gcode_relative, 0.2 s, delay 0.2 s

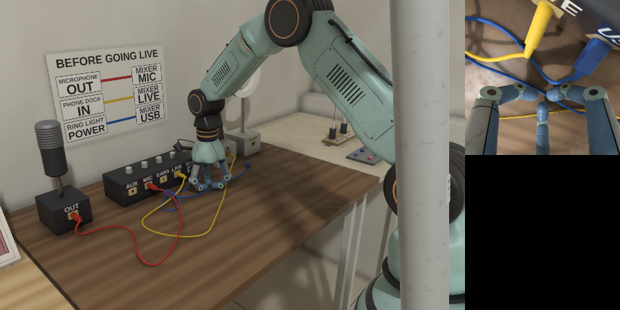R 521 -25 10, -1 0 -100, -7 -100 0, 15, tips 0 -16 132, 13 8 132, -13 8 132. Base. Camera -166 620 493, 63 -68 -38, -73 -68 0

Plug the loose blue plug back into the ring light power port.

G91 G1 X0.0 Y0.0 Z-4.0 A0.0 B0.0 C0.0 S15.5
